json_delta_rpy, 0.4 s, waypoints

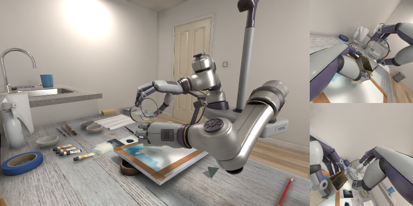R 708 157 200, 55 -32 -77, 81 1 58, 70, tips 17 9 137, 27 95 138, 5 95 138, -15 90 134. L 688 206 126, -29 -88 -38, -95 33 -3, 73, tips 21 -23 140, 28 -114 137, 6 -110 138, -17 -112 134. Camera 903 674 337, -39 -90 -21, -92 40 -1

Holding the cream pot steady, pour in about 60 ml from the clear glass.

{"right": {"position": {"x": -0.5, "y": 0.9, "z": 0.1}, "rotation": {"roll": -2.6, "pitch": -0.8, "yaw": 0.0}, "grip": 0.52, "thumb": {"thumb_x": 1.6, "thumb_y": 32.0, "thumb_z": -5.0}, "index": {"index_x": -1.0, "index_y": -18.4, "index_z": -1.8}, "middle": {"middle_x": 0.0, "middle_y": -11.3, "middle_z": -1.9}, "ring": {"ring_x": -0.2, "ring_y": -0.2, "ring_z": 0.0}}, "left": {"position": {"x": -0.1, "y": 0.0, "z": 0.4}, "grip": 0.55, "thumb": {"thumb_x": 0.4, "thumb_y": -16.4, "thumb_z": -2.4}, "index": {"index_x": -1.0, "index_y": 4.8, "index_z": 1.3}, "middle": {"middle_x": 0.0, "middle_y": 8.5, "middle_z": 0.4}, "ring": {"ring_x": -0.4, "ring_y": 0.0, "ring_z": 0.0}}}
